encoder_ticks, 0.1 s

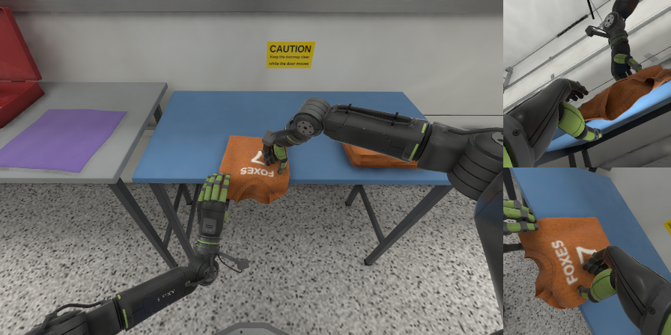R joints 84 29 -94 84 74 -55 28, 562 -68 788, -13 -3 -99, 84 53 -13, 34, tips 15 22 124, 21 71 126, 4 71 125, -12 72 121, -27 74 109. L joints 18 24 -64 80 -115 -68 138, 503 73 751, 98 -19 -6, -6 2 -100, 80, tips 15 1 124, 21 -94 126, 4 -94 126, -12 -95 121, -27 -95 107. Torso joints 304. Base. Head 0 47. Camera 102 0 1272, 68 0 -73, 0 -100 0
3009,2380,980,3005,2895,1419,2369,34,15,22,124,21,71,126,4,71,125,-12,72,121,-27,74,109,2249,2324,1318,2963,739,1280,3615,80,15,1,124,21,-94,126,4,-94,126,-12,-95,121,-27,-95,107,304,0,0,2048,2049,2582

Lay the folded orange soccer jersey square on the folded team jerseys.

3009,2380,979,3004,2896,1419,2369,41,15,16,124,21,77,126,4,77,125,-12,77,121,-27,80,109,2249,2323,1318,2963,739,1279,3615,74,15,-5,124,21,-90,126,4,-90,126,-12,-90,121,-27,-84,110,304,0,0,2048,2048,2582
